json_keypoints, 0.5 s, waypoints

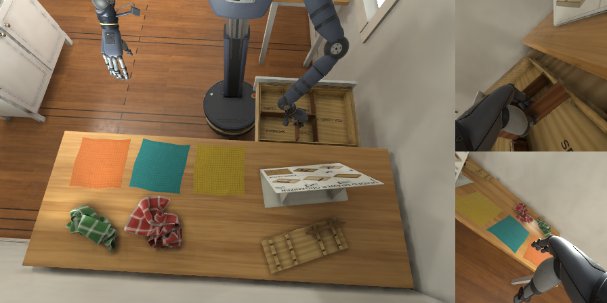R 416 -447 498, 0 0 -100, 100 0 0, 96, tips 15 -12 123, 21 106 124, 4 106 125, -13 107 122, -28 104 102. L 458 374 94, 2 12 -99, -13 -98 -12, 0, tips 15 -38 123, 23 -53 125, 6 -51 125, -10 -43 56, -22 -42 51. Base. Camera 993 -27 1202, -30 0 -95, -4 100 1
{"right": {"points": [415.5, -447.4, 617.5, 357.5, -447.4, 497.5, 473.5, -447.4, 497.6], "thumb": [14.9, -12.1, 123.1], "index": [21.1, 105.7, 124.2], "middle": [3.9, 106.3, 125.3], "ring": [-12.5, 106.7, 121.6], "little": [-28.2, 104.4, 102.2]}, "left": {"points": [455.7, 360.4, 213.6, 456.5, 364.5, 93.3, 459.1, 384.2, 95.6], "thumb": [15.3, -37.9, 122.8], "index": [23.4, -53.1, 125.2], "middle": [5.7, -51.4, 125.5], "ring": [-9.9, -43.3, 55.8], "little": [-22.0, -42.1, 50.9]}, "base": [0.0, 0.0, 0.000]}

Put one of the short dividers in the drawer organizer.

{"right": {"points": [415.2, -447.8, 617.3, 357.5, -447.7, 497.2, 473.5, -447.7, 497.5], "thumb": [14.9, -12.0, 123.1]}, "left": {"points": [455.6, 360.3, 204.0, 456.5, 364.4, 83.7, 459.0, 384.1, 86.0], "thumb": [19.7, -70.7, 105.3], "index": [19.3, -35.3, 116.3], "middle": [4.6, -33.1, 114.2], "ring": [-10.0, -43.5, 55.8], "little": [-21.7, -42.1, 50.8]}, "base": [-0.1, 0.0, 0.000]}
